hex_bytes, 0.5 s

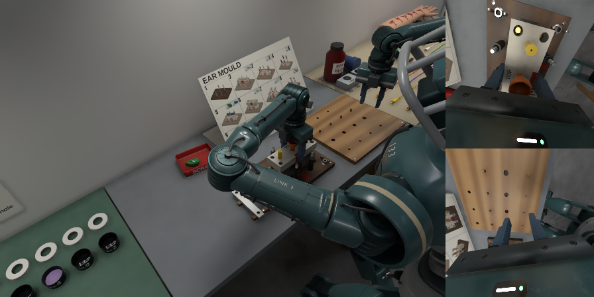R 421 615 842, 0 100 0, 82 0 -58, 38. L 150 684 704, 2 100 1, 60 0 -80, 58. Base. Camera 751, -7 67 73, 99 10 0

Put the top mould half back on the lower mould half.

800800800800800800A757FE7FA894800800800907800800800
